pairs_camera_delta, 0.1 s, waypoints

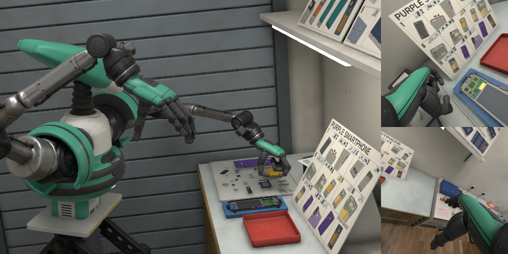R -56 18 1252, 9 96 27, 97 -1 -26, 96, tips 15 -12 123, 21 106 124, 4 106 125, -13 107 122, -28 104 102. L 278 171 2015, 5 99 9, -94 2 34, 16, tips 17 -25 107, 17 -69 108, 6 -43 74, -10 -40 66, -22 -39 60. Base. Camera 1650, -9 -96 -27

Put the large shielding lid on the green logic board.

R: position x=-1 y=+0 z=+0 rotation rx=-0.1 ry=+0.0 rz=-0.1 | L: position x=+8 y=-3 z=+20 rotation rx=-2.8 ry=-4.8 rz=-0.5 grip=+1 thumb thumb_x=+0 thumb_y=+0 thumb_z=+0 index index_x=+0 index_y=+1 index_z=+0 middle middle_x=+0 middle_y=+0 middle_z=+0 ring ring_x=+1 ring_y=+0 ring_z=+0 little little_x=+1 little_y=+0 little_z=+0 | base forward=+0 left=+0 turn_left=+0.0
